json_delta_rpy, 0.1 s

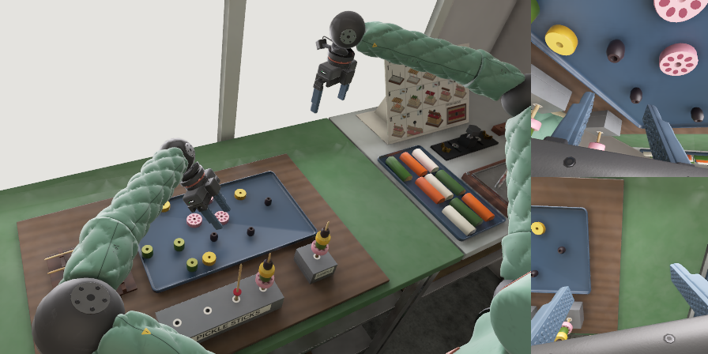R 762 -338 1197, 0 0 -100, 0 -100 0, 110. L 756 39 974, -51 -31 -80, 54 -84 -2, 57. Base. Camera 208 533 1809, 48 -56 -67, -68 -72 12

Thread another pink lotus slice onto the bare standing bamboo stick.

{"right": {"position": {"x": 0.4, "y": -0.3, "z": -0.3}}, "left": {"position": {"x": 10.3, "y": -9.4, "z": -6.8}, "rotation": {"roll": 0.4, "pitch": -1.4, "yaw": 1.7}}}
